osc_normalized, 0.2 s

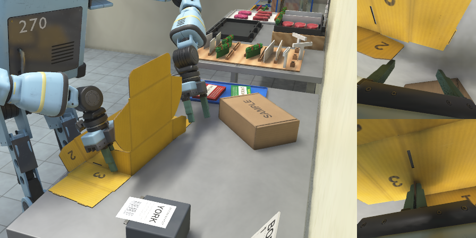R 490 -71 18, 37 10 -92, -28 96 0, 2. L 487 305 47, 45 -13 -88, -18 95 -24, 103. Base. Camera 1294 -691 659, -60 67 -44, 73 68 2

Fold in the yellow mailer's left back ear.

[0.000, 0.000, 0.000, 0.000, 0.000, 0.000, 0.94, -0.070, -0.054, -0.016, 0.027, 0.002, -0.001, -1.00, 0.000, 0.000, 0.000]
